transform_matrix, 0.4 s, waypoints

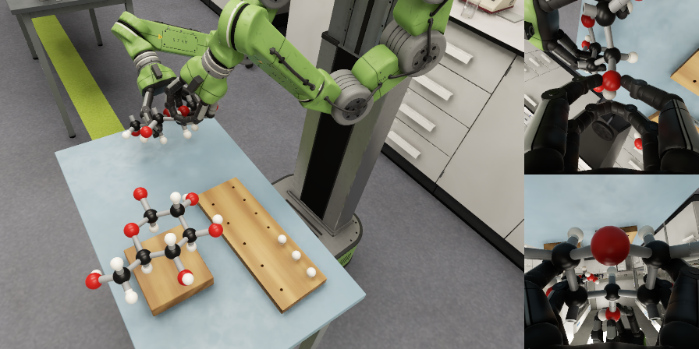R 466 -89 123, 2 83 -55, -99 7 8, 92, tips 17 -58 146, 18 50 145, -18 51 145, -18 -51 145. L 488 -20 208, 33 -41 -85, -28 82 -50, 19, tips 18 17 145, 18 -18 146, -18 -5 141, -18 5 141. Base. Camera 781 573 716, -47 -50 -73, -78 62 8
right matrix: -0.108 -0.994 0.018 0.466 -0.548 0.074 0.833 -0.089 -0.829 0.080 -0.553 0.123; gripper: 0.092; thumb: 0.017 -0.058 0.146; index: 0.018 0.050 0.145; middle: -0.018 0.051 0.145; ring: -0.018 -0.051 0.145
left matrix: -0.903 -0.282 0.326 0.488 -0.403 0.818 -0.410 -0.020 -0.151 -0.502 -0.852 0.208; gripper: 0.019; thumb: 0.018 0.017 0.145; index: 0.018 -0.018 0.146; middle: -0.018 -0.005 0.141; ring: -0.018 0.005 0.141
base: 0.000 0.000 0.000

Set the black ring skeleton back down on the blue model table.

right matrix: -0.104 -0.994 0.018 0.466 -0.552 0.073 0.831 -0.086 -0.828 0.076 -0.556 0.126; gripper: 0.077; thumb: 0.019 -0.022 0.145; index: 0.018 0.003 0.138; middle: -0.018 0.002 0.137; ring: -0.017 -0.002 0.138
left matrix: -0.901 -0.283 0.328 0.489 -0.406 0.818 -0.409 -0.015 -0.153 -0.501 -0.852 0.214; gripper: 0.004; thumb: 0.019 -0.013 0.130; index: 0.018 0.026 0.120; middle: -0.018 0.022 0.124; ring: -0.018 -0.022 0.124
